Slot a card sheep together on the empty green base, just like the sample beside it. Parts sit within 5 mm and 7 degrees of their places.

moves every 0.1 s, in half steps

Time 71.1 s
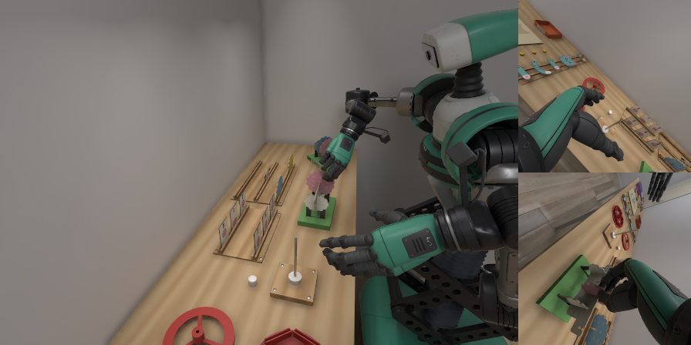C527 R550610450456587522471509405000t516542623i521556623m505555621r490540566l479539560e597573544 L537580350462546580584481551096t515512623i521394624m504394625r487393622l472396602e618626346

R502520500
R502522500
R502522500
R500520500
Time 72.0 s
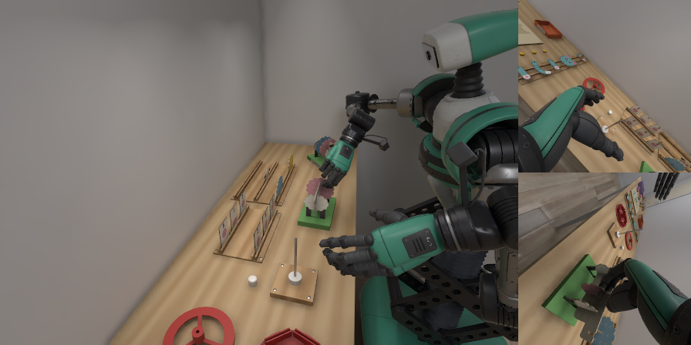C527 R551615450456587521471509405000t516541623i521557623m505555621r490540566l479539560e598577544 L537580350462546580584481551096t515512623i521394624m504394625r487393622l472396602e618626346

Rt501498499m501502500
Rt500497500i499502500m501502500
Rt499494501i500502500m500503500
Rt498493501m499504502
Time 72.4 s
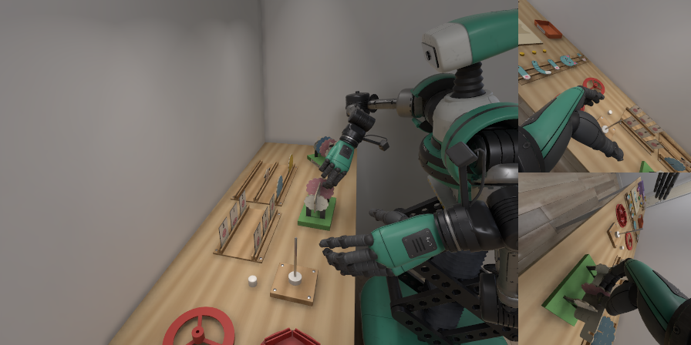C527 R551615450456587521471509405007t516537623i520559623m506558621r490540566l479539560e598577544 L537580350462546580584481551096t515512623i521394624m504394625r487393622l472396602e618626346

Rt498494501i501504501m499504502
Ri501504501m499503502
Rt499498501m499502501
Rt499498501m500502501
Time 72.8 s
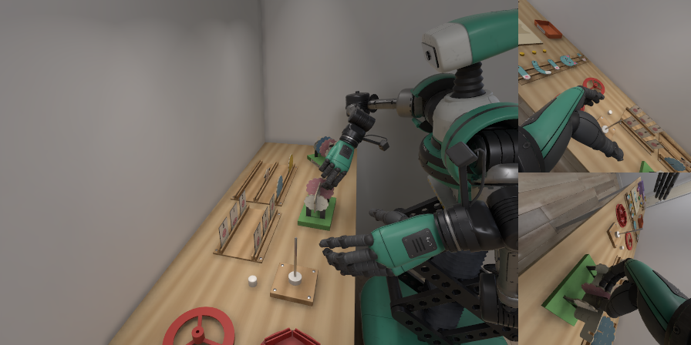C527 R551615450456587521471509405019t514530624i521563624m504563624r490540566l479539560e598577544 L537580350462546580584481551096t515512623i521394624m504394625r487393622l472396602e618626346

hold
Rt500499500m500501501
R500496500
R500476500500502500500
R500454500500506500500m500501501
R498444500500518502500e483468488
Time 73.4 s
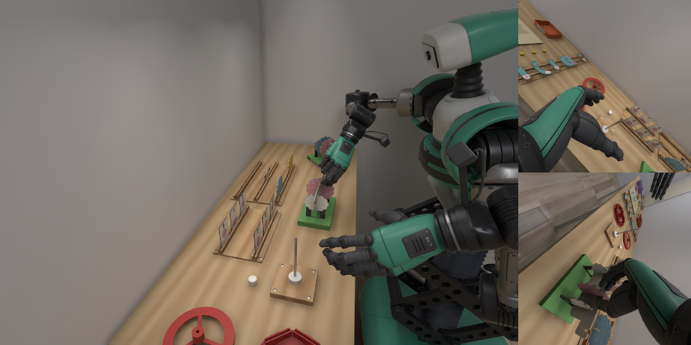C527 R550611450456587522469509405020t514529624i521564624m504565625r490540566l479539560e597575544 L537580350462546580584481551096t515512623i521394624m504394625r487393622l472396602e618626346

R494448499500530502500
R486456503498538500500
R475464508498540500500
R467474513500540502500
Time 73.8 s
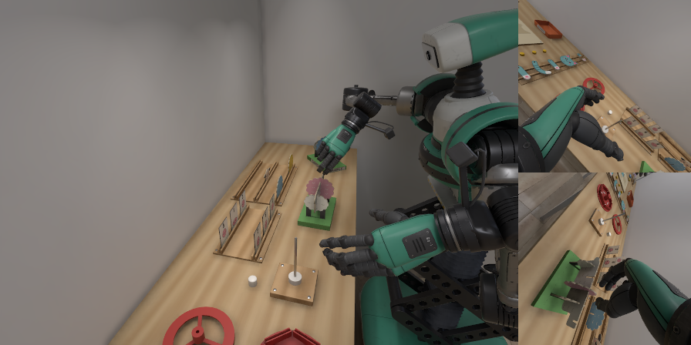C527 R548601451463587532447508416020t514529624i521564624m504565625r490540566l479539560e592569539 L537580350462546580584481551096t515512623i521394624m504394625r487393622l472396602e618626346

R462486517500538502500
R460496517500538500500
R458502516500538500500
R458506516500540502500
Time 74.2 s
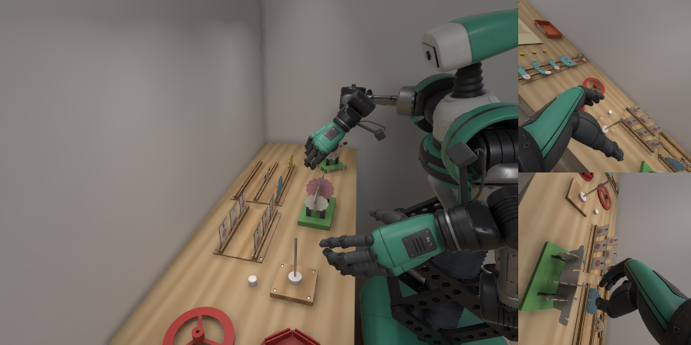C527 R540600455473587541425508434020t514529624i521564624m504565625r490540566l479539560e588568534 L537580350462546580584481551096t515512623i521394624m504394625r487393622l472396602e618626346

R458510518500540502500e482494474
R460512519502538502500
R460514519502538502500
R460514517500538502500
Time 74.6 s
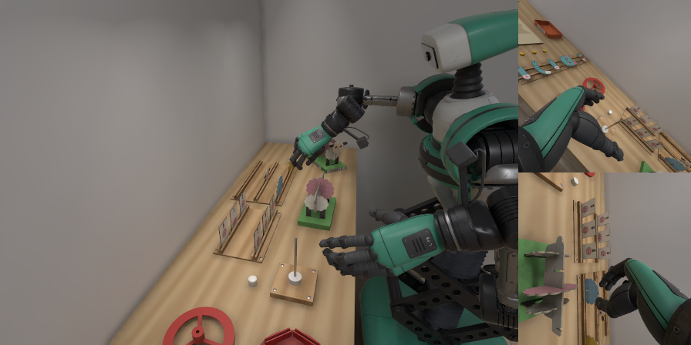C527 R531602459484587547410507458020t514529624i521564624m504565625r490540566l479539560e585567529 L537580350462546580584481551096t515512623i521394624m504394625r487393622l472396602e617626346

R460518517500538502500
R460516517500538502500
R460516517500538502500
R460516517500538502500
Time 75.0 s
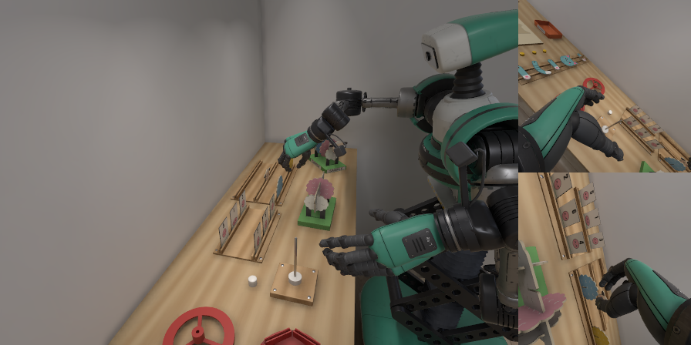C527 R524606463497587549401506484020t514529624i521564624m504565625r490540566l479539560e582569522 L537580350462546580584481551096t515512623i521394624m504394625r487393622l472396602e617626346

R460518519502538502500
R462520519502538502500e487500461
R464522517500538502500
R469520515500536502500
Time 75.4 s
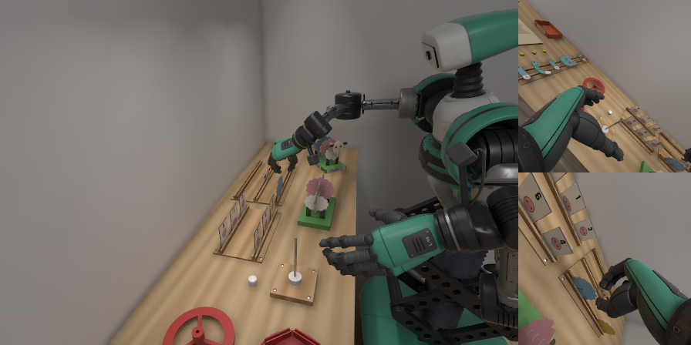C527 R517609466509586549401505509020t514529624i521564624m504565625r490540566l479539560e579569514 L537580350462546580584481551096t515512623i521394624m504394625r487393622l472396602e618626346

R473524512502530500500
R481524508502524500500
R490524505500516502500
R498516502500508502500
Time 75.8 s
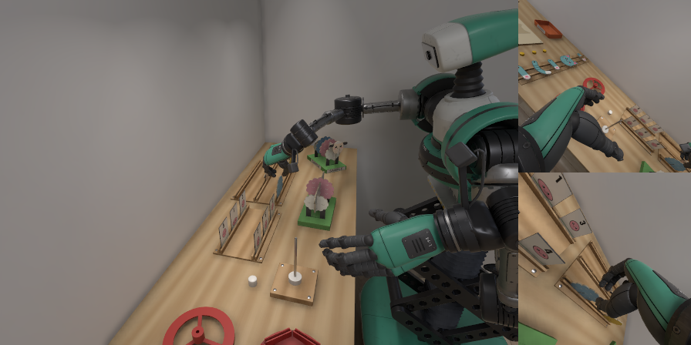C527 R512615468519586547405505530020t514529624i521564624m504565625r490540566l479539560e577572507 L537580350462546580584481551096t515512623i521394624m504394625r487393622l472396602e618626346

hold
hold
hold
R500518502
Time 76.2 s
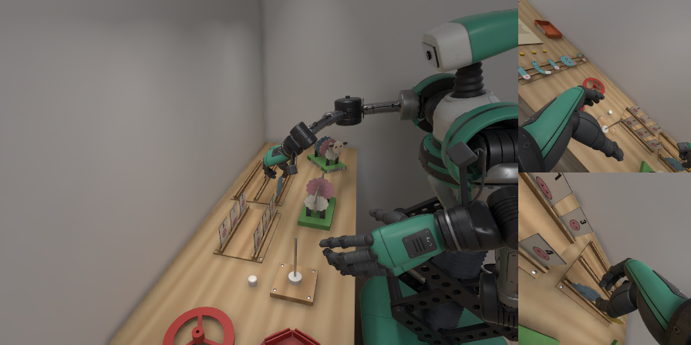C527 R512616468519586547405505531020t514529624i521564624m504565625r490540566l479539560e577572507 L537580350462546580584481551096t515512623i521394624m504394625r487393622l472396602e618626346

R500538504500502500500
R502546504
R500540502
R500524500
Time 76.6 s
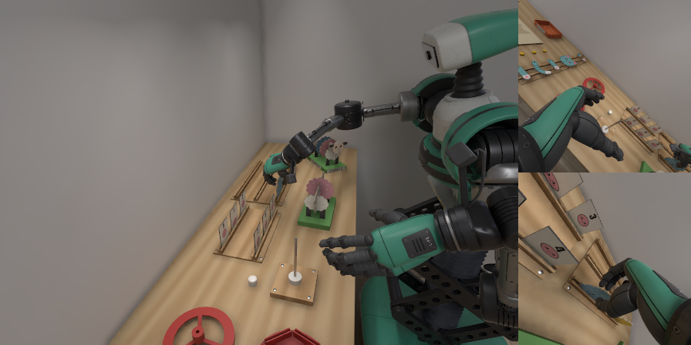C527 R512623469520586546405505532020t514529624i521564624m504565625r490540566l479539560e578576507 L537580350462546580584481551096t515512623i521394624m504394625r487393622l472396602e618626346

hold
hold
hold
Rt500504500i500496499m500496499
Rt500505500
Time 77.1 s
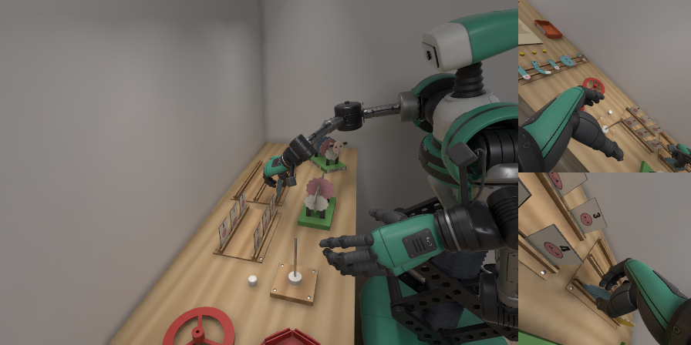C527 R512625469520586546405505532020t514529624i521563624m504565625r490540566l479539560e578577506 L537580350462546580584481551096t515512623i521394624m504394625r487393622l472396602e618626346

Rt500505500i500496499m500496499
Rt501506499i500496499m500496498
Rt501507499i500496499m500496498
Rt501507499i500496499m500496498
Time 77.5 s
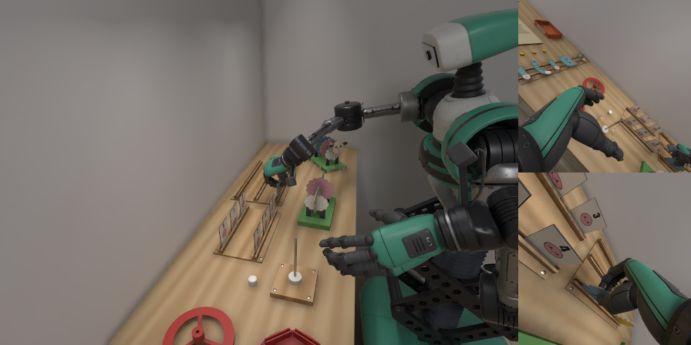C527 R512625469520586546405505532005t515538624i521557623m504559623r490540566l479539560e578577506 L537580350462546580584481551096t515512623i521394624m504394625r487393622l472396602e618626346

Rt501506499i500497499m500496498
Rt501507498i500496499m500496498
Rt502509497m500496498
hold
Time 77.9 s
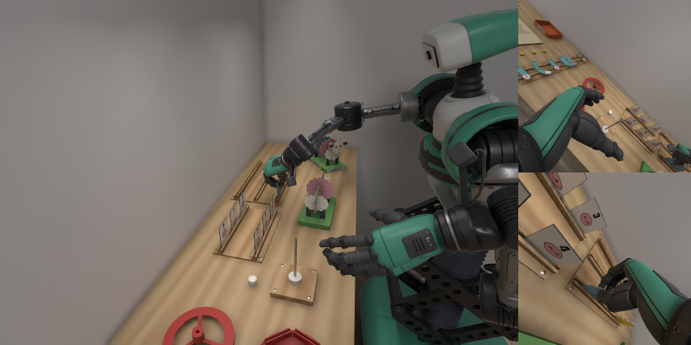C527 R512625469520586546405505532000t515541623i522556623m504556622r490540566l479539560e578577506 L537580350462546580584481551096t515512623i521394624m504394625r487393622l472396602e618626346

Rt501508497
Ri499496498
R500496500
R502476500
R504452498500498500500e495472508
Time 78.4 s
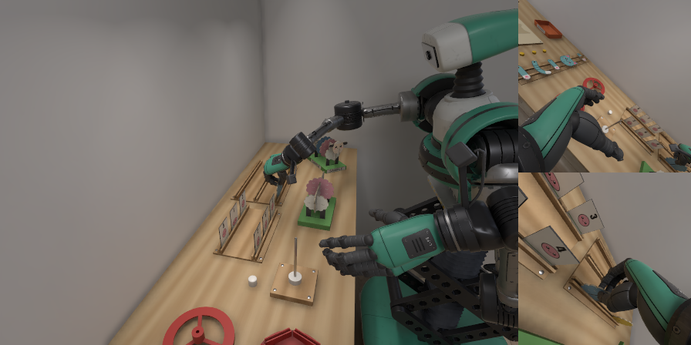C527 R512624469520586546405505532000t515542623i521556622m504556622r490540566l479539560e578576507 L537580350462546580584481551096t515512623i521394624m504394625r487393622l472396602e618626346

R513432491500490500500
R523424484500480500500
R530430479500470498500
R532444477500464498500
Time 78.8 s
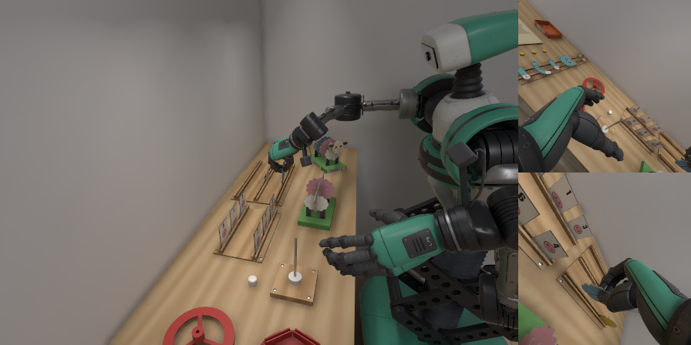C527 R517608465512586549401505516000t515542623i521556622m504555621r490540566l479539560e578569511 L537580350462546580584481551096t515512623i521394624m504394625r487393622l472396602e617626346

R534456475498462498500
R534460475498462498500
R536462475500460498500
R538462475500460498500e510480525
